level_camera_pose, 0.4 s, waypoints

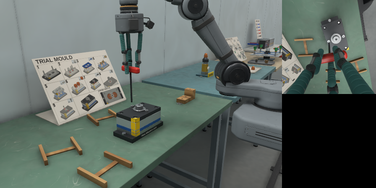R -37 170 855, 2 100 0, 96 -2 -27, 29. Base. Camera 411, 0 30 95, 100 1 0
R491542464502600500596498473029 B500500500

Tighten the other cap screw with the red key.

R491542464502600501599498511020
